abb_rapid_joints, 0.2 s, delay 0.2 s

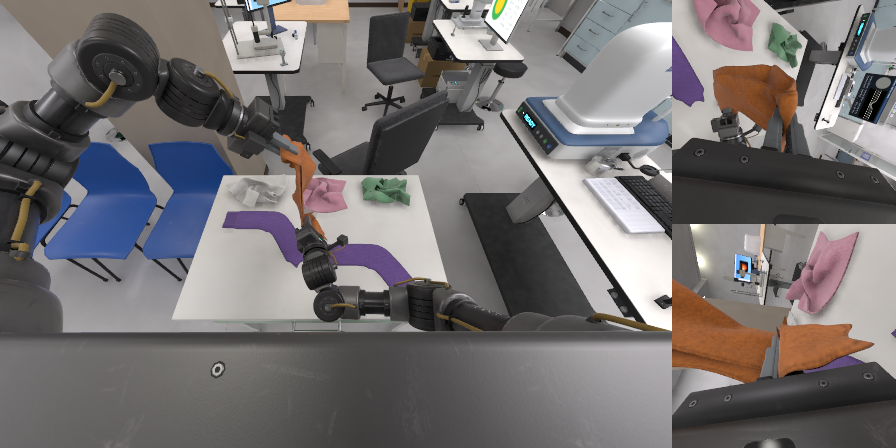R joints 27 -2 -91 84 71 -40 79, 514 89 949, 94 23 -27, -15 -45 -88, 4. L joints 80 39 -60 114 -72 0 171, 535 104 1206, 23 -64 -73, 5 -74 67, 7. Torso joints 871. Base. Camera 119 1 1553, 53 0 -85, 0 -100 0
T_ROB_R: MoveAbsJ [26.5,-2.1,-91.3,84.2,70.8,-40.4,78.8], vmax, fine, tool0;
T_ROB_R: g_MoveTo 3.9;
T_ROB_L: MoveAbsJ [80.0,39.0,-59.9,113.7,-72.1,0.4,171.1], vmax, fine, tool0;
T_ROB_L: g_MoveTo 6.8;
Set_torso [871.2];
Set_base [0.0,0.0,0.0];

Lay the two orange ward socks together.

T_ROB_R: MoveAbsJ [27.4,-1.6,-93.0,83.4,70.9,-39.9,74.7], vmax, fine, tool0;
T_ROB_R: g_MoveTo 0.0;
T_ROB_L: MoveAbsJ [81.1,39.3,-62.3,113.7,-70.1,0.8,171.6], vmax, fine, tool0;
T_ROB_L: g_MoveTo 4.3;
Set_torso [873.5];
Set_base [0.1,0.0,0.0];
